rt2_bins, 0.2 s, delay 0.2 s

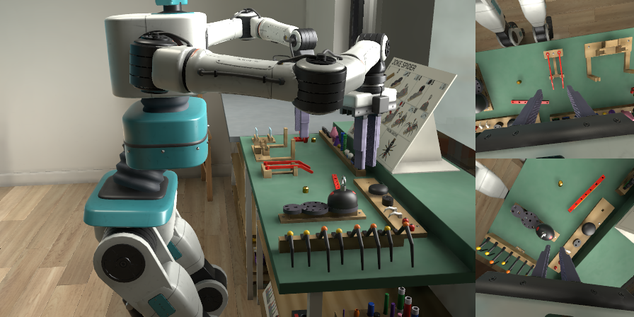R 502 -121 140, 0 -2 -100, 88 48 -1, 24. L 410 192 138, 0 0 -100, -2 100 0, 64. Base. Camera 161 -1146 497, 4 95 -31, 100 -5 -2

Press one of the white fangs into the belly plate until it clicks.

0 151 126 110 126 127 205 210 128 128 128 128 128 128 128 128 128 128
